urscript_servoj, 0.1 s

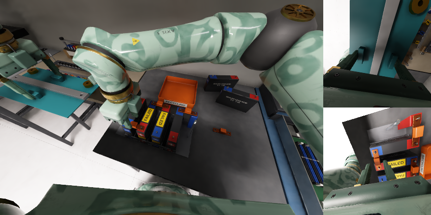R joints 113 -8 -92 96 -110 103 -5, 341 117 145, 0 0 -100, 97 -24 0, 35. L joints 108 78 -78 109 150 -138 -19, 421 420 208, 0 0 -100, 97 -24 0, 99. Torso joints 277. Base. Head 4 53. Camera 166 6 453, 60 4 -80, 7 -100 0
servoj([1.9697, -0.1402, -1.6044, 1.6810, -1.9137, 1.7906, -0.0793]) # right
rq_move(174) # right
servoj([1.8857, 1.3604, -1.3674, 1.9001, 2.6225, -2.4036, -0.3397]) # left
rq_move(25) # left
set_torso([0.277])
set_base([0.000, 0.000, 0.0000])
set_head([0.0681, 0.9252])

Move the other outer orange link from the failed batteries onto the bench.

servoj([1.9427, -0.1402, -1.6273, 1.6916, -1.9321, 1.7663, -0.0594]) # right
servoj([1.8898, 1.3599, -1.3668, 1.9005, 2.6269, -2.4075, -0.3357]) # left
rq_move(48) # left
set_base([0.000, 0.000, 0.0002])
